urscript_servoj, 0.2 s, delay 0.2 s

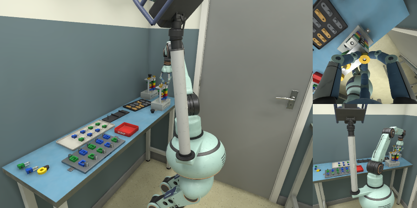R joints 59 33 67 8 76 103, 308 -499 211, 0 0 -100, -96 -28 0, 21, tips 0 -18 147, 16 9 146, -17 9 147. Torso joints 244. Base. Camera -291 897 597, 41 -84 -36, -89 -45 3
servoj([1.0305, 0.5689, 1.1625, 0.1467, 1.3279, 1.7989])
rq_move(217)
set_thumb([0.000, -0.018, 0.147])
set_index([0.016, 0.009, 0.146])
set_middle([-0.017, 0.009, 0.147])
set_torso([0.244])
set_base([0.000, 0.000, 0.0000])

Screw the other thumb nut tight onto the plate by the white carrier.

servoj([1.0310, 0.5627, 1.1689, 0.1456, 1.3246, 2.7550])
rq_move(242)
set_thumb([0.000, -0.017, 0.146])
set_index([0.014, 0.008, 0.144])
set_middle([-0.015, 0.008, 0.146])
set_base([0.000, 0.000, 0.0002])
